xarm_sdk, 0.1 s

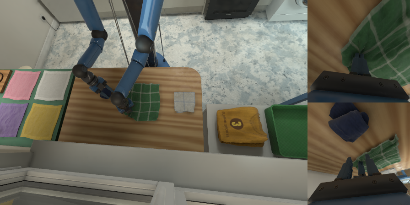R 500 -140 222, 23 41 -88, -87 50 1, 40. L 584 -10 151, 0 0 -100, -62 79 0, 2. Base. Camera 812 276 1028, -31 -14 -94, -8 99 -12
right.set_servo_cartesian([499.6, -139.6, 222.4, 179.5, 28.4, -120.3])
right.set_gripper_position(360)
left.set_servo_cartesian([584.5, -9.6, 151.2, 179.8, 0.0, -142.0])
left.set_gripper_position(16)
base.move(0.0, 0.0, 0.0)

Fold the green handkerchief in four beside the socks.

right.set_servo_cartesian([499.8, -139.6, 222.2, 179.5, 28.4, -120.3])
left.set_servo_cartesian([584.5, -9.3, 152.8, 181.6, -0.2, -142.0])
left.set_gripper_position(18)
base.move(0.1, 0.2, 0.0)
